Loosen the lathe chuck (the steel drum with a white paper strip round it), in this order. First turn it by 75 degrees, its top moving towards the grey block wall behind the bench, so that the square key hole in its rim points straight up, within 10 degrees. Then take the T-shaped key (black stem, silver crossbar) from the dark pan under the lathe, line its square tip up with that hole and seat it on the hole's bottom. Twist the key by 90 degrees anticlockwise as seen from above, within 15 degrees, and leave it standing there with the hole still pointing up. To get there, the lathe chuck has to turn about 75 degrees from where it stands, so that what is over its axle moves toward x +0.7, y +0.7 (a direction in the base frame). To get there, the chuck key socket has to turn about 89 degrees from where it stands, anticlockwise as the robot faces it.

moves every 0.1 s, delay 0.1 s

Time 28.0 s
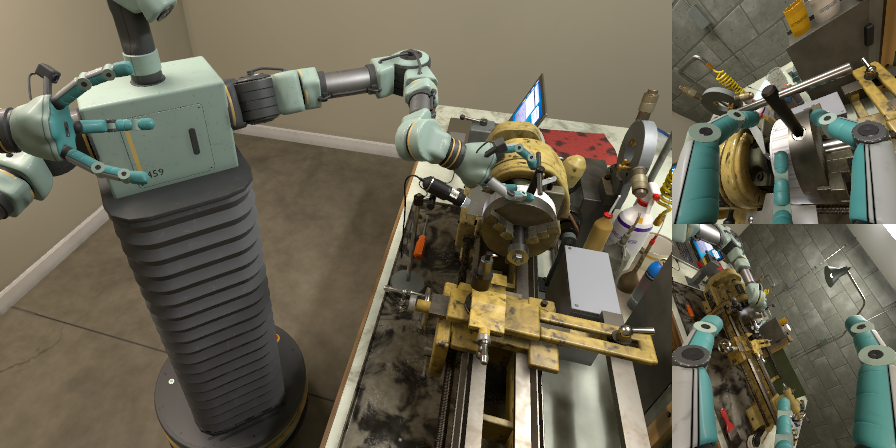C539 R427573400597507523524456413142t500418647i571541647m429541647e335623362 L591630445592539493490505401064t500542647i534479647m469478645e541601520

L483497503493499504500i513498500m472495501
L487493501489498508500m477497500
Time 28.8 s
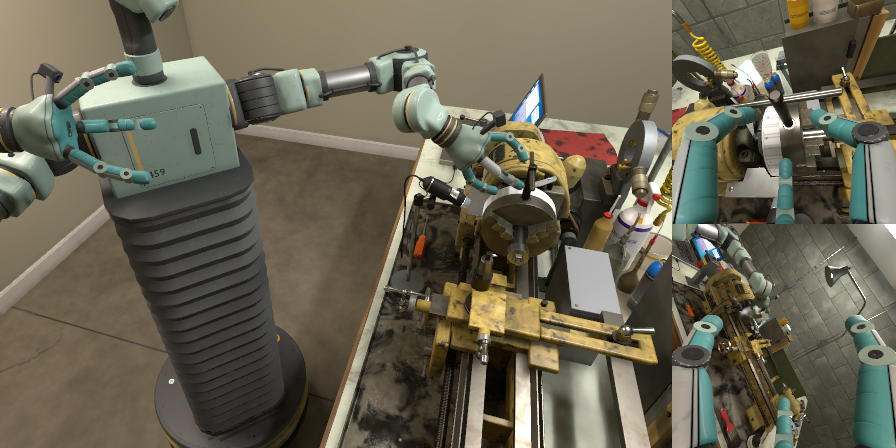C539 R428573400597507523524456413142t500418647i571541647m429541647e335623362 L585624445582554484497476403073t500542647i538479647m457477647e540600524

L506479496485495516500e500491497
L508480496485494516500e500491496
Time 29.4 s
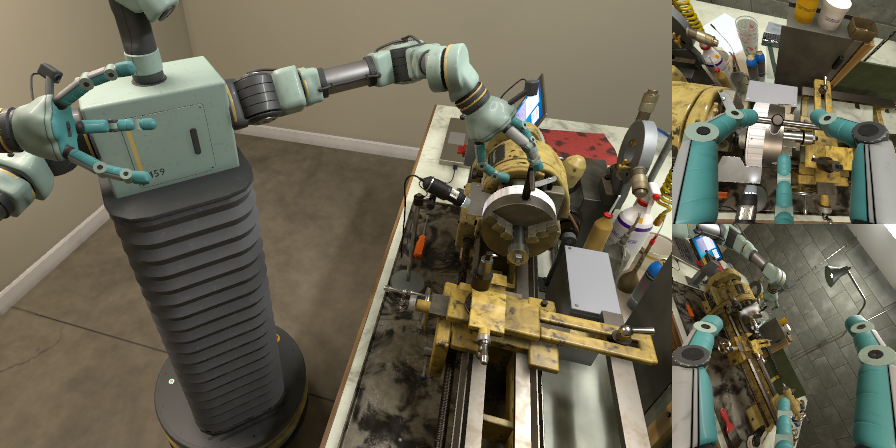C539 R428573400597507523524456413142t500418647i571541647m429541647e334623362 L589615442564572473521450416068t500542647i536479646m463479646e540595523

L512489496487492517500
L512492497488491517500
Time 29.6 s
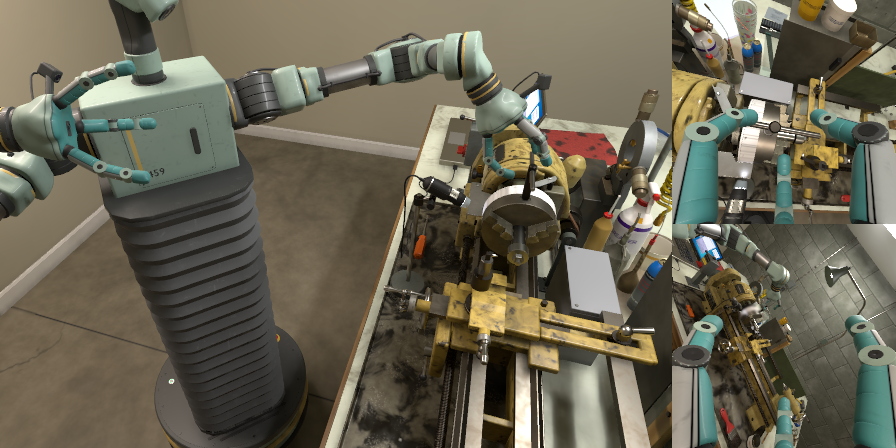C539 R427573400597507523524456413142t500418647i571541647m429541647e334623362 L592613441557576470530446421068t500542647i536479646m463479646e540593521

L513499497490492515500
L514509495493494511500
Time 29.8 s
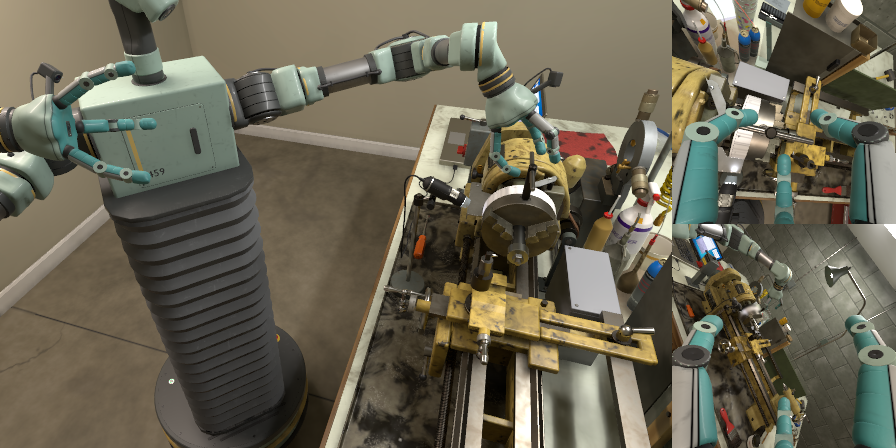C539 R427573400597507523524456413142t500418647i571541647m429541647e334623362 L594612440551580467540445427068t500542647i536479646m463479646e540592520

L514516493495496507500
L513519492497496503500
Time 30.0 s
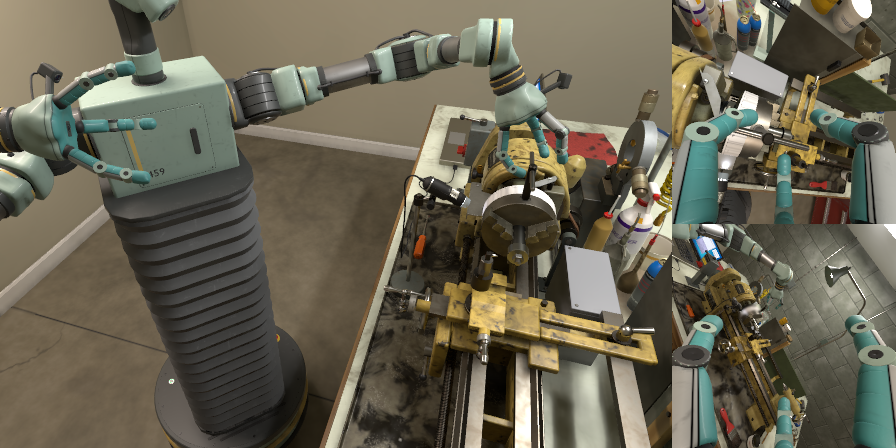C539 R427573400597507523524456413142t500418647i571541647m429541647e334623362 L597614439546582466546445431068t500542647i536479646m463479646e540592518

L509515494497494502500
L504507497496489503500
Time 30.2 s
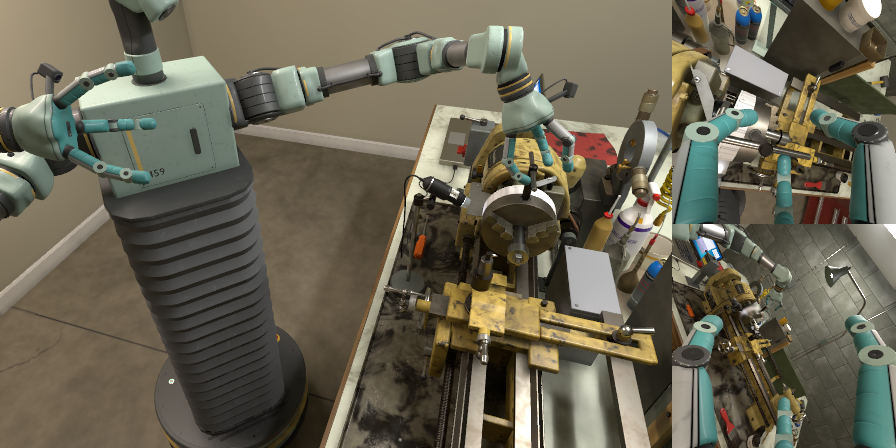C539 R428573400597507523524456413142t500418647i571541647m429541647e334623362 L599618437545582465549444433068t500542647i536479646m463479646e541592517

L500500501494484504500
L499496504493480504500
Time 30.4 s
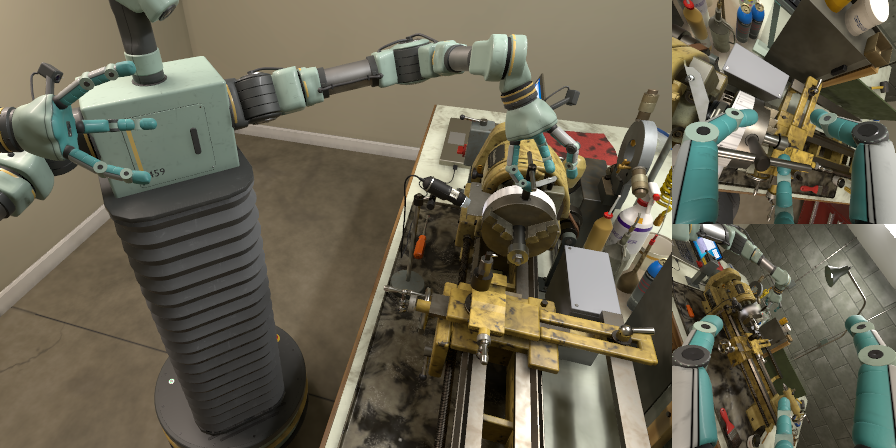C539 R428573400597507523524456413142t500418647i571541647m429541647e334623362 L600619437546582466555444438068t500542647i536479646m463479646e541592516

L499495504493479504500
L500496504494478503500
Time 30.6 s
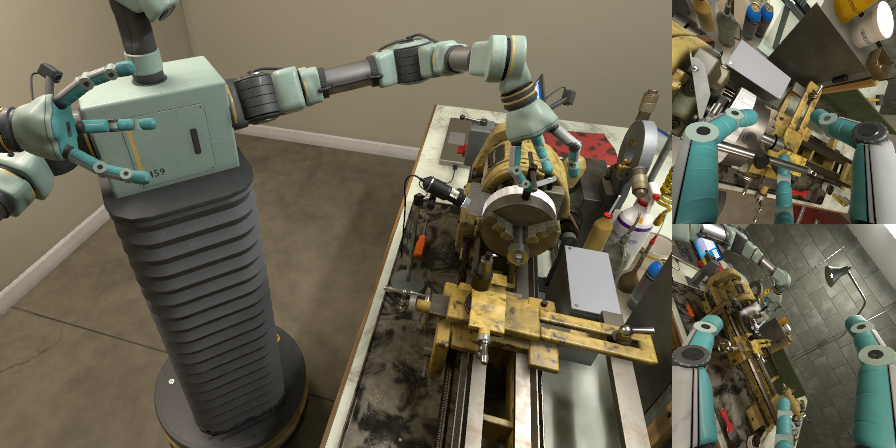C539 R427573400597507523524456413142t500418647i571541647m429541647e334623362 L600619438548582469564443448068t500542647i536479646m463478646e541592516

L500497503495478503500
L501498503496477502500m500503500
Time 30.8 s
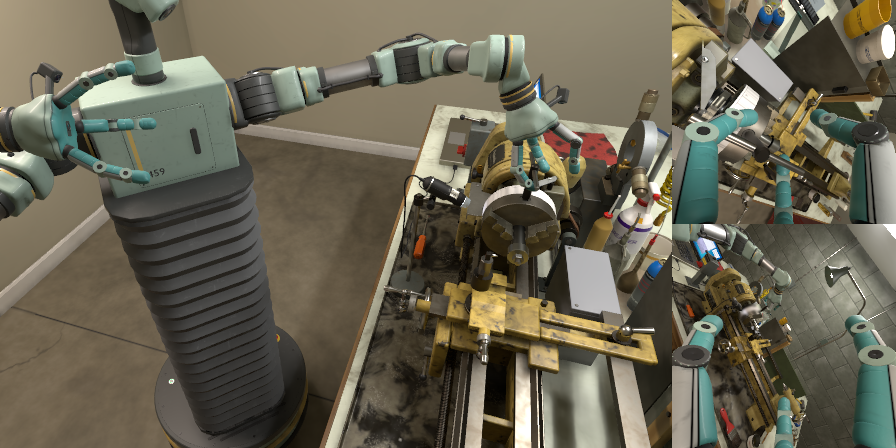C539 R427573400597507523524456413142t500418647i571541647m429541647e334623362 L601619438550582472571443459069t500542647i536480646m463476646e541591515

L501498503496477502500e500490487
L501498503496477501500m501506500
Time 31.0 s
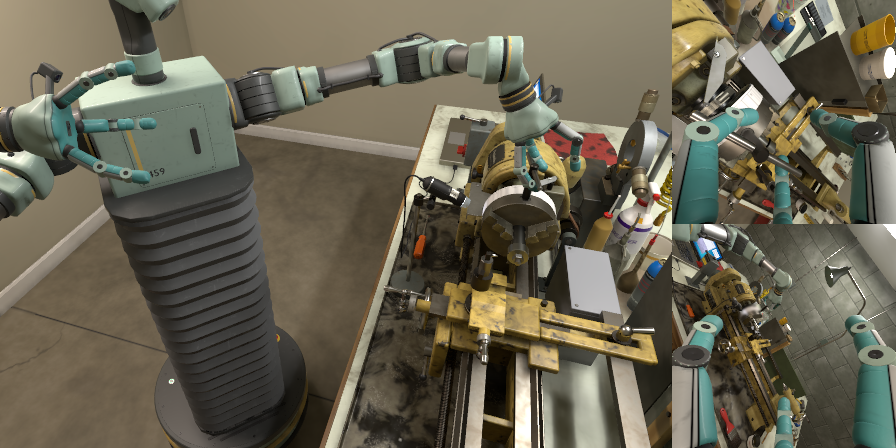C539 R427573400597507523524456413142t500418647i571541647m429541647e334623362 L601619439552582478577443470069t500542647i537481646m463475647e541590513

L501498503495477501500i499498500
L501499503495477501500m500507500
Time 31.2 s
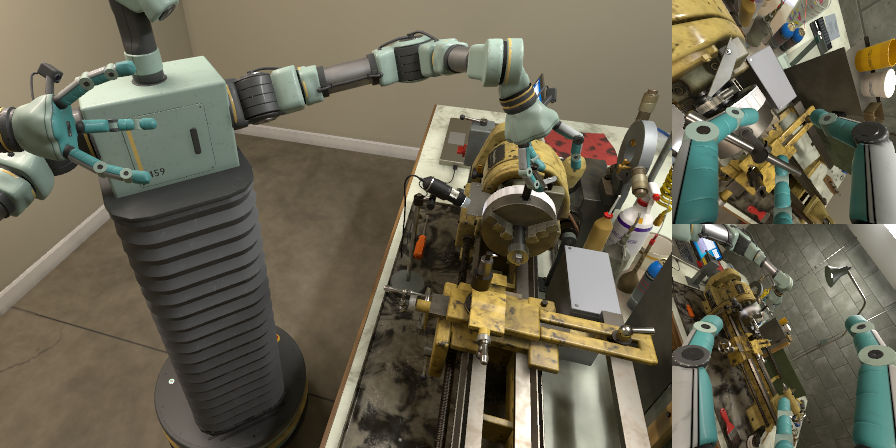C539 R428573400597507523524456413142t500418647i571541647m429541647e334623362 L602619440555582483580443483069t500542647i537480646m464476647e541589511

L501499504495477501500i499497501m499507500
L501499505495477501500m499507500
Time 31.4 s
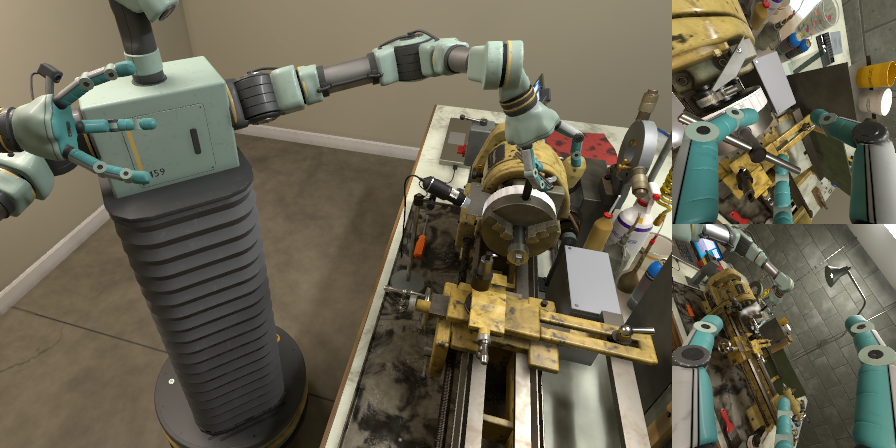C539 R427573400597507523524456413142t500418647i571541647m429541647e334623362 L602619440556582488582443496068t500542647i536480646m464478647e541588509

L501499505495477500500
L500499505495477500500
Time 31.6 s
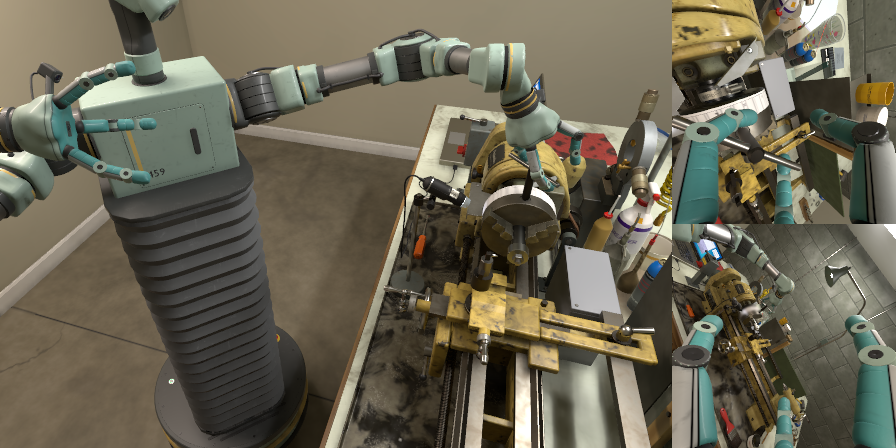C539 R428573400597507523524456413142t500418647i571541647m429541647e334623362 L603619441557582494582444509068t500542647i536478647m464480647e541587507

L500499505495477500500i500501499
L500499506495477500500
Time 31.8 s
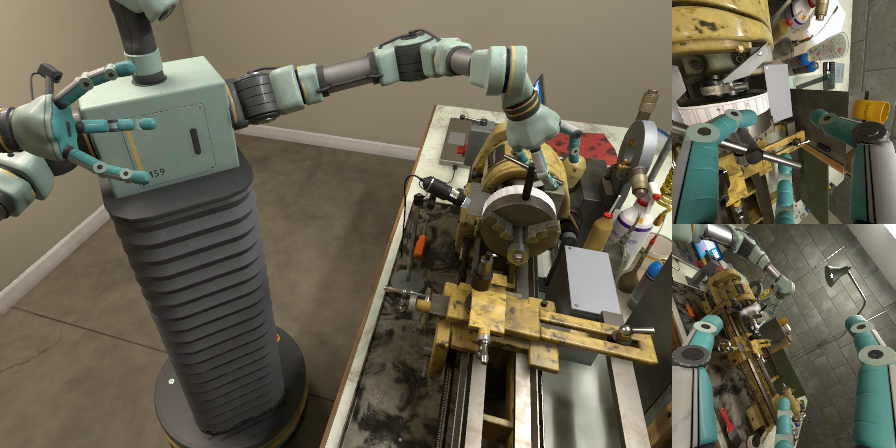C539 R427573400597507523524456413142t500418647i571541647m429541647e334623362 L603620442557582499580444522068t500542647i536477647m464481647e541586505

L499500506495477500500i500501499m500502499
L499500506495477499500e498490484
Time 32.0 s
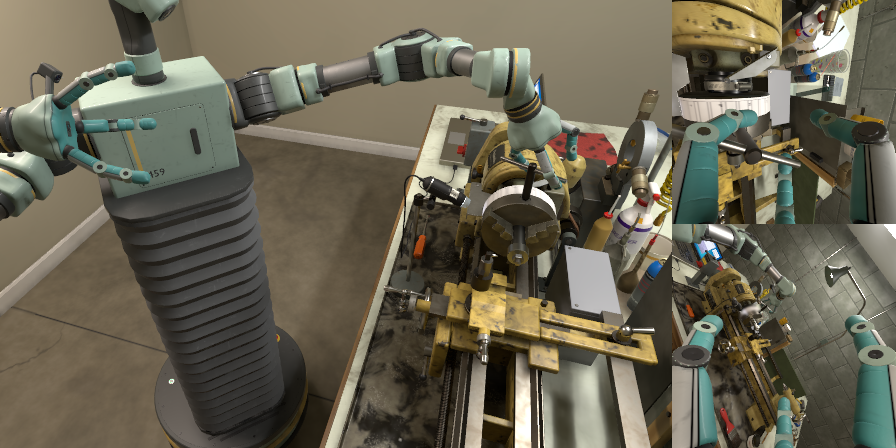C539 R427573400597507523524456413142t500418647i571541647m429541647e334623362 L604620443557582505576445535067t500542647i536479646m464481647e541585503

L498500506495478499500
L497499506495478498500m499501500
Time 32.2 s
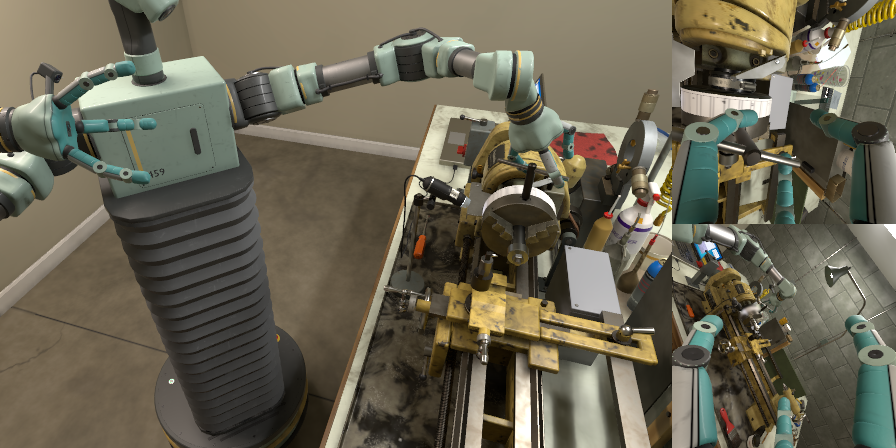C539 R428573400597507523524456413142t500418647i571541647m429541647e334622362 L604620444556582511570446547067t500542647i536479646m464481646e540583501

L497499506496480499500i500500501m499500500
L497499505496482499500
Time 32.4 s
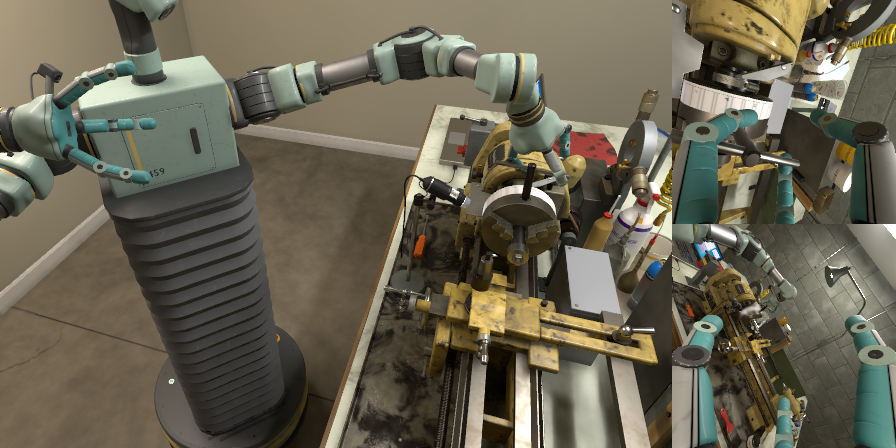C539 R427573400597507523524456413142t500418647i571541647m429541647e334623362 L603621446555582515563447557067t500542647i536479646m464481646e540582499

L498499504497487499500i500500501m499500500
hold
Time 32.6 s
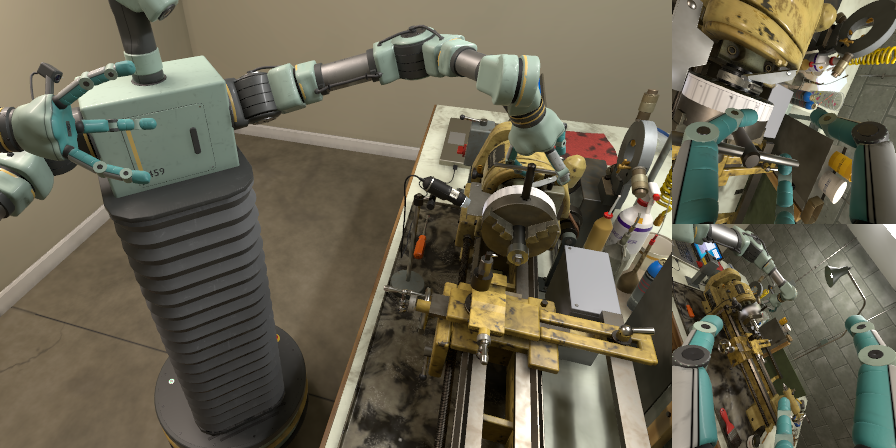C539 R427573400597507523524456413142t500418647i571541647m429541647e334623362 L603621446553582519556448565068t500542647i537479647m464480646e540581498

Lm499500500
Lm500499500
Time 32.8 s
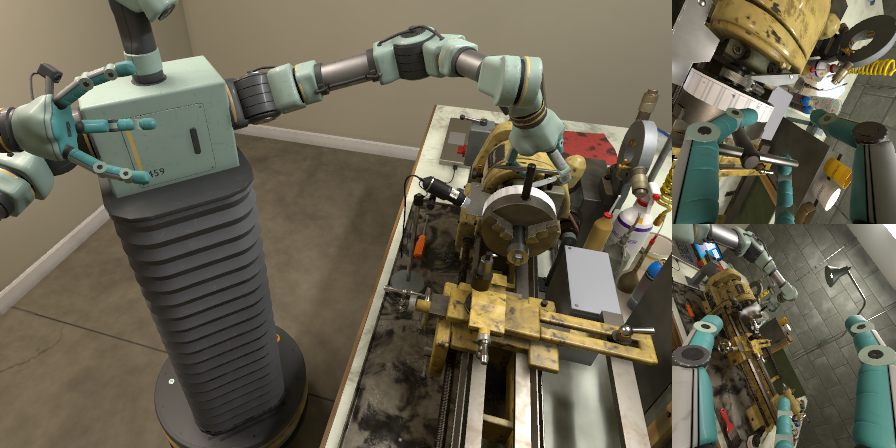C539 R427573400597507523524456413142t500418647i571541647m429541647e334623362 L603621447553582521553449567068t500542647i537479647m463480646e540581497

Li500500499
hold
L498497500502502501500i500499499
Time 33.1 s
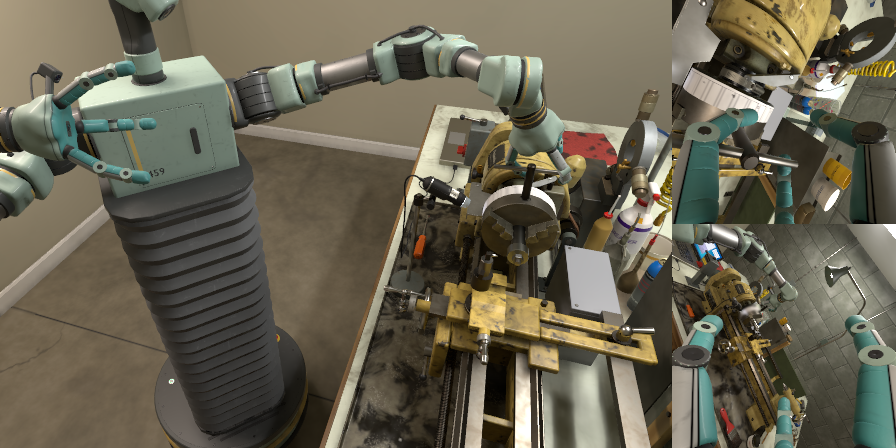C539 R427573400597507523524456413142t500418647i571541647m429541647e334623362 L603621447553582521553449567068t500542647i536480647m463479646e540581497

L496495499504506501500i500499500
L494490497505508502500
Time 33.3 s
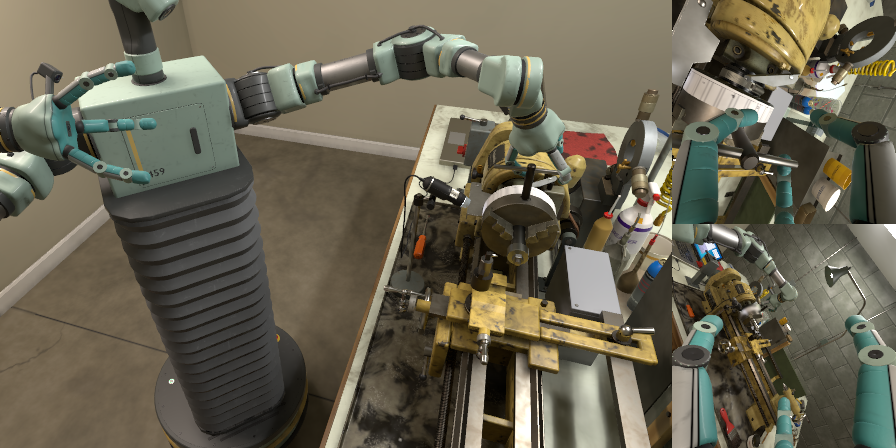C539 R428573400597507523524456413142t500418647i571541647m429541647e334623362 L603620447553582521555448565068t500542647i536479646m463479646e540581497

L490484496505508502500
L486475496504506501500
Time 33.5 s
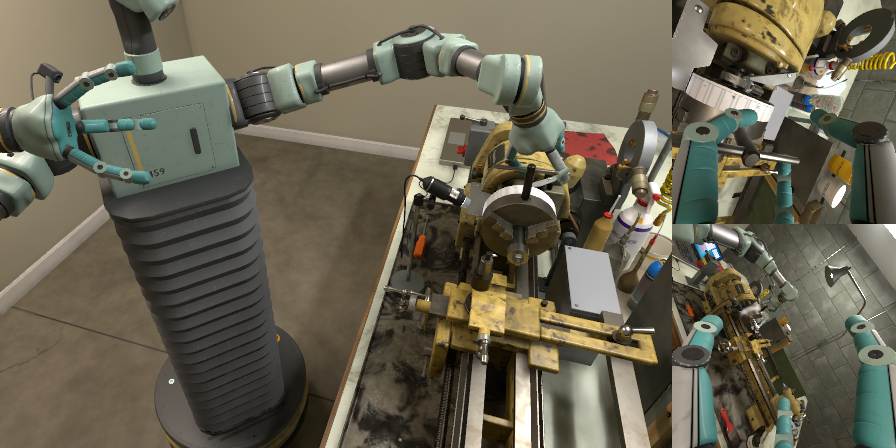C539 R428573400597507523524456413142t500418647i571541647m429541647e334623362 L602618446553582521560447560069t500542647i537479646m463479646e539580496

L481468496
L474465499
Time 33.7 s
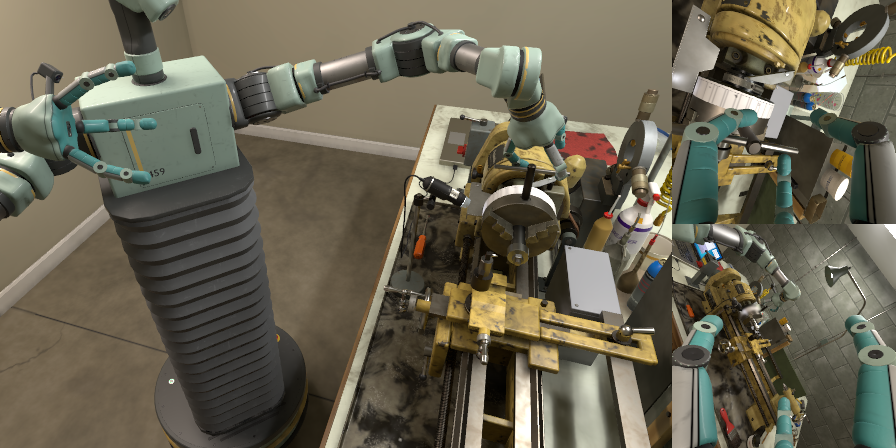C539 R428573400597507523524456413142t500418647i571541647m429541647e334623362 L599614445553582521561445557069t500542647i536479646m463479646e538577496

L466467505
L460472511
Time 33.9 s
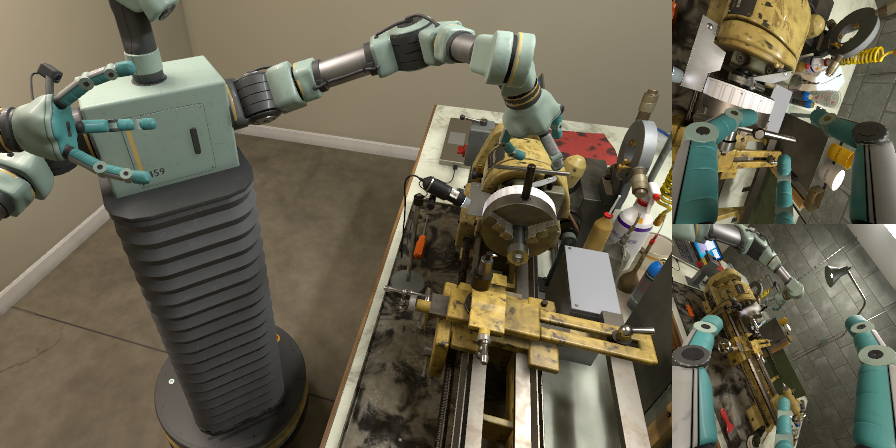C539 R427573400597507523524456413142t500418647i571541647m429541647e334623362 L594608445554582521561445557069t500542647i536479646m463479646e537574498

L457476516
L459480517
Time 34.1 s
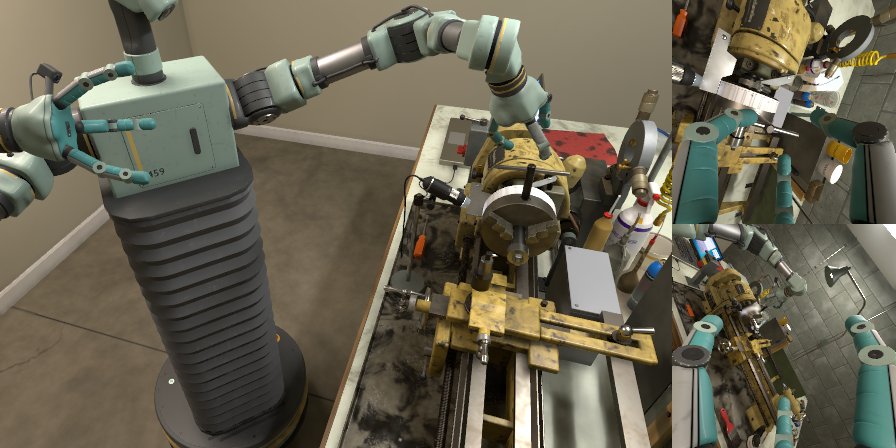C539 R427573400597507523524456413142t500418647i571541647m429541647e334623362 L587603447554582520561445557068t500542647i536479646m463479646e536571502

L464483515
L474488511
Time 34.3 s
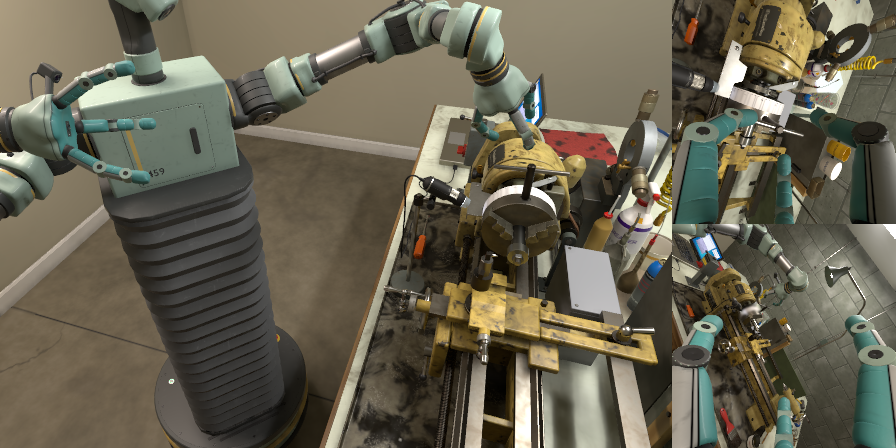C539 R427573400597507523524456413142t500418647i571541647m429541647e334623362 L580600450554582520561445557068t500542647i536479646m463479646e535568506

L485493506
hold
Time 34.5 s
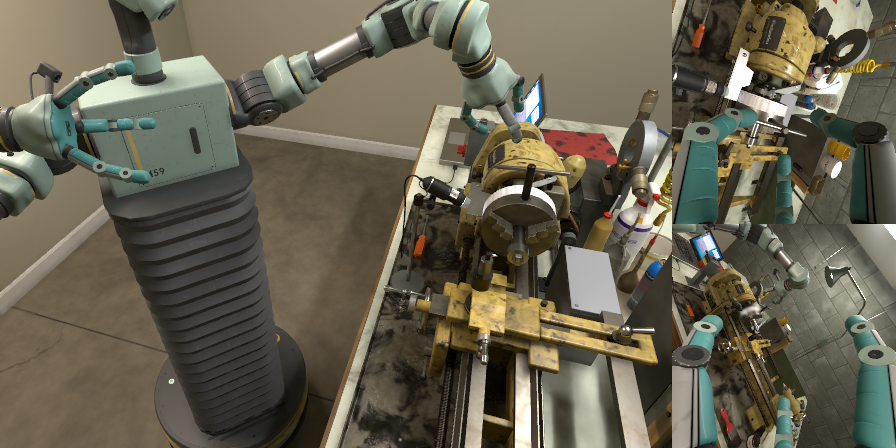C539 R427573400597507523524456413142t500418647i571541647m429541647e334623362 L577599451554582521561445557068t500542647i536479646m463479646e534567507

hold
hold
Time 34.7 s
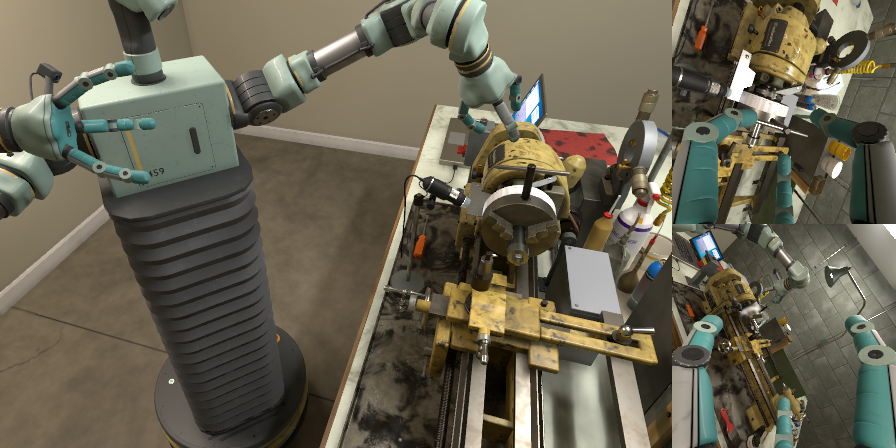C539 R427573400597507523524456413142t500418647i571541647m429541647e334623362 L577599451554582521561445557068t500542647i536479646m463479646e534566507

hold
hold
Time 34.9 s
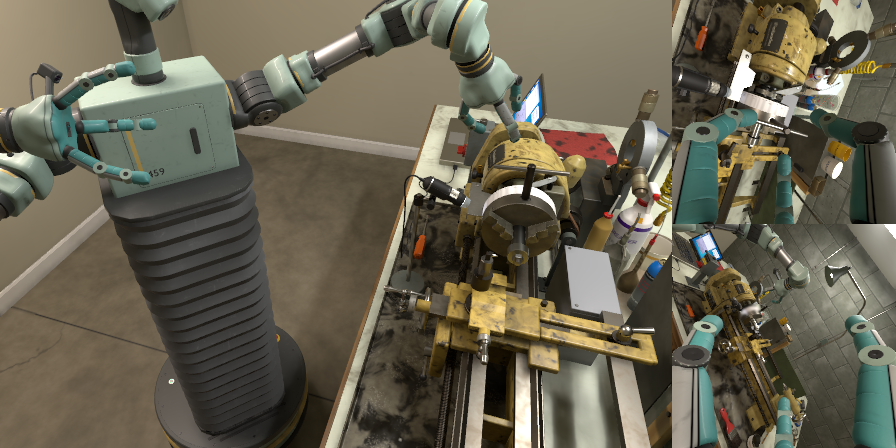C539 R428573400597507523524456413142t500418647i571541647m429541647e334623362 L577599451554582521561445557068t500542647i536479646m463479646e534566507

hold
L498498502
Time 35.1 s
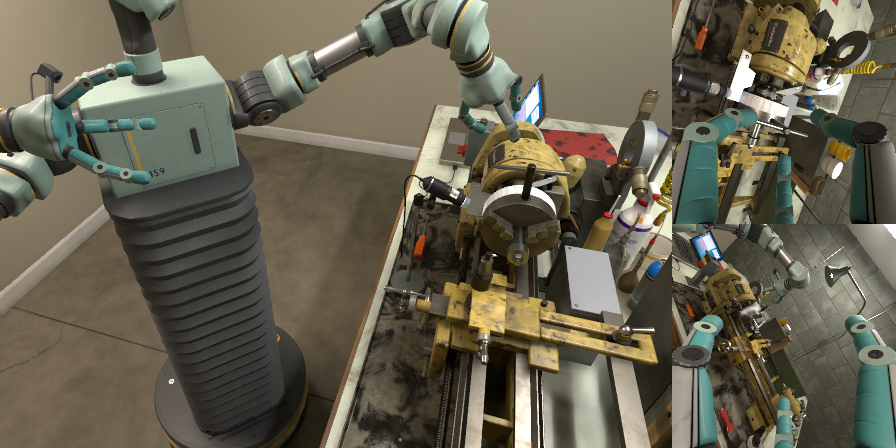C539 R427573400597507523524456413142t500418647i571541647m429541647e334623362 L577599451554582521561445557068t500542647i536479646m463479646e534566507

hold
hold
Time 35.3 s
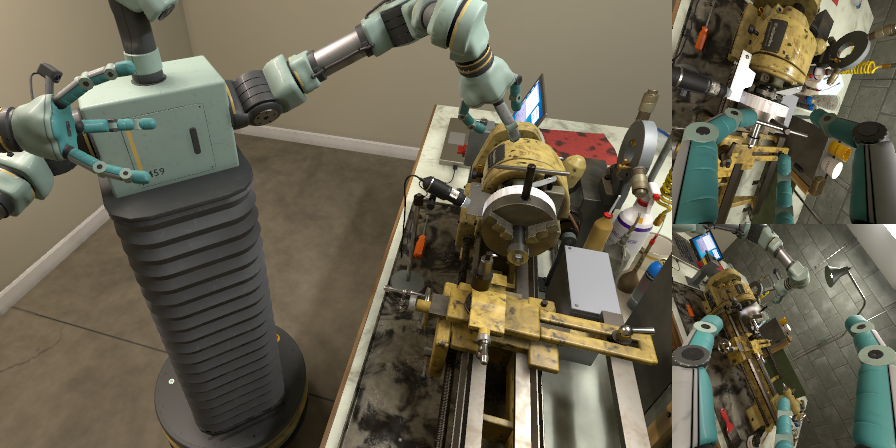C539 R427573400597507523524456413142t500418647i571541647m429541647e334623362 L577599452554582521561445557068t500542647i536479646m463479646e534566507

hold
hold
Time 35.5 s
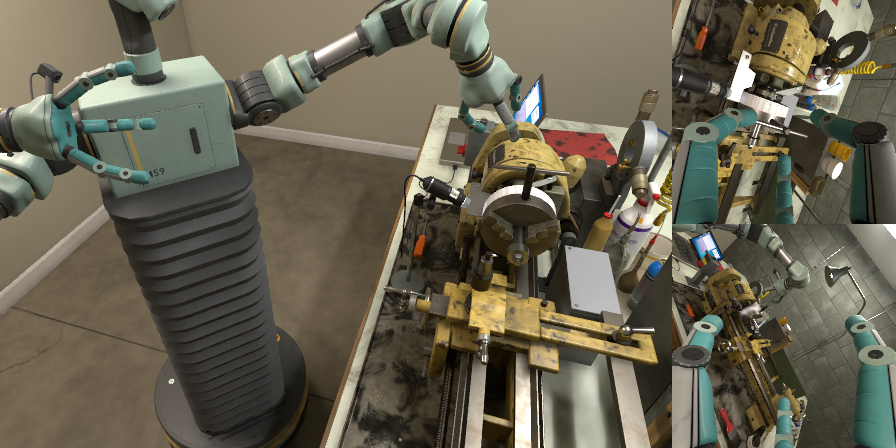C539 R427573400597507523524456413142t500418647i571541647m429541647e334623362 L577599452554582521561445557068t500542647i536479646m463479646e534566507

done
